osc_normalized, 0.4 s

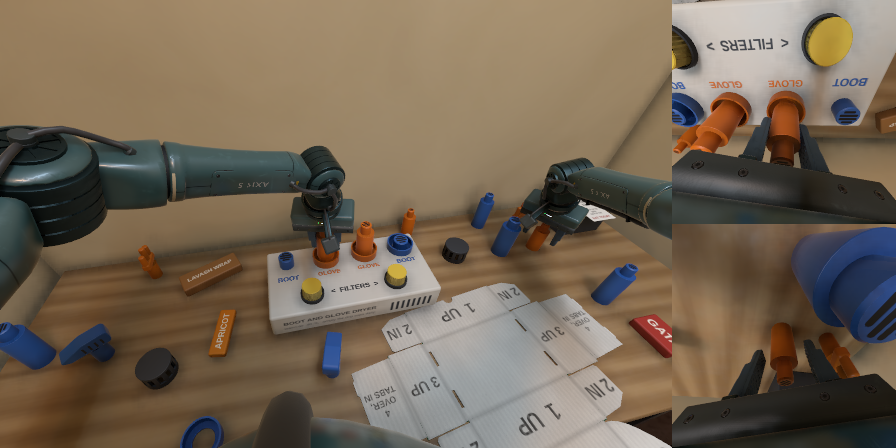R 570 -597 44, 18 -30 -94, 84 54 -1, 54. L 549 -52 113, 27 -5 -96, 20 98 0, 36. Base. Head -8 41. Camera 113 -12 541, 75 -11 -66, -14 -99 0

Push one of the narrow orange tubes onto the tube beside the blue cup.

[-0.002, -0.002, -0.043, 0.000, 0.000, 0.000, 0.01, 0.000, 0.001, -0.077, 0.000, 0.000, 0.000, 0.45, 0.000, 0.000, 0.000, 0.000, 0.000]
